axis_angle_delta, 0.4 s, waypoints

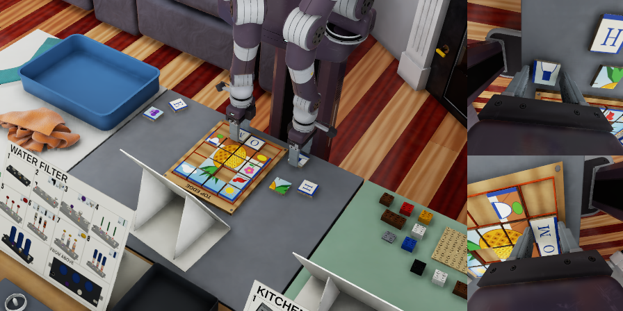R 244 -29 39, -1 1 -100, -100 0 1, 50. L 214 173 25, -1 0 -100, 100 -3 -1, 62. Base. Camera 1512 749 1389, -60 -38 -70, -56 83 3

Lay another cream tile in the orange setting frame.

right position: -0.1 -0.1 -0.4; rotation: -0.51 -0.80 -0.30 0.1; gripper: 4.6
left position: 0.0 0.0 -0.6; rotation: -0.09 -1.00 0.00 0.4
base: 0.0 0.0 0.0
